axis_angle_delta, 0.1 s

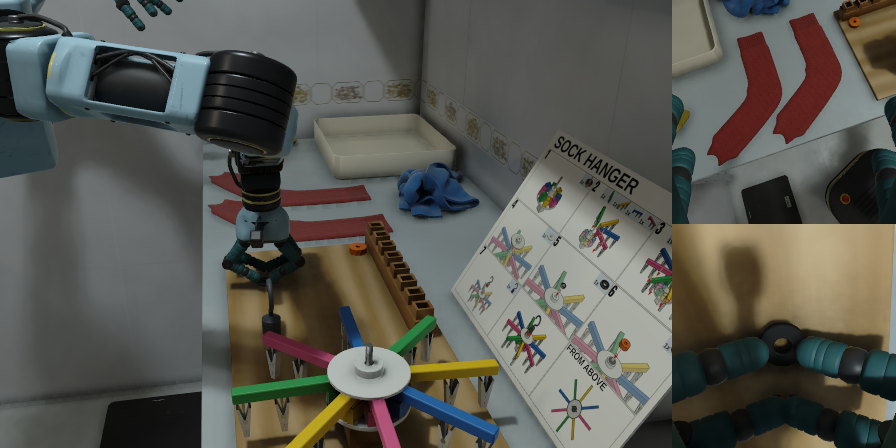R 373 -216 817, 0 0 -100, -83 56 0, 12, tips 19 -15 108, 19 14 108, -19 6 108, -19 -5 108. L 386 183 1204, 55 -41 -73, -67 -73 -9, 112, tips 19 66 131, 19 -66 131, -19 -66 131, -19 66 131. Base. Camera -55 -1053 1339, 51 75 -41, 83 -56 0

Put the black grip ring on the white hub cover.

right position: 0.0 0.0 0.1; gripper: 0.0; thumb: 0.0 0.6 -0.4; index: 0.0 -0.9 -0.6; middle: 0.0 -0.8 -0.6; ring: 0.0 0.8 -0.6
left position: 0.0 0.0 0.0; rotation: 0.11 -0.99 -0.01 0.1
base: 0.0 0.0 0.0
